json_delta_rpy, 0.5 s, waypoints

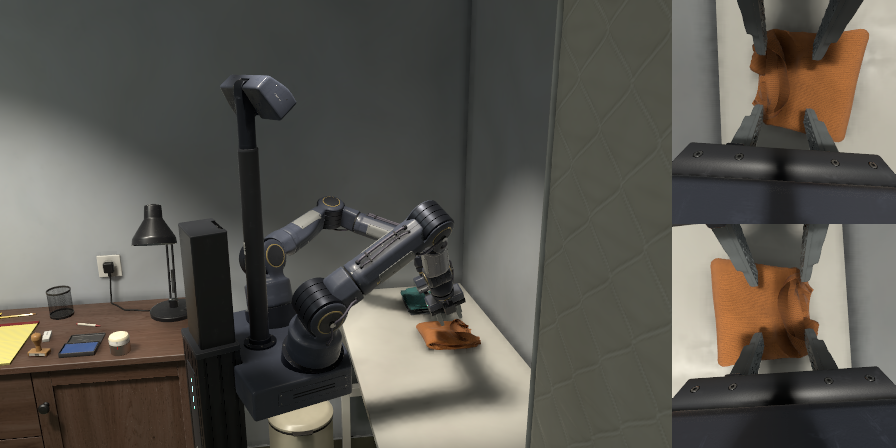R 592 -19 855, 45 28 -85, 88 -32 36, 50. L 619 58 857, 24 -34 -91, -88 32 -35, 50. Base. Camera -498 -1456 1702, 42 86 -29, 90 -44 -3

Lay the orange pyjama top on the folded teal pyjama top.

{"right": {"position": {"x": -65.3, "y": 25.6, "z": -39.7}, "rotation": {"roll": 8.8, "pitch": 0.9, "yaw": 2.8}}, "left": {"position": {"x": -67.9, "y": 16.7, "z": -38.1}, "rotation": {"roll": 7.3, "pitch": 1.2, "yaw": 2.4}}, "base": {"forward": 0.2, "left": 0.2, "turn_left": 0.0}}
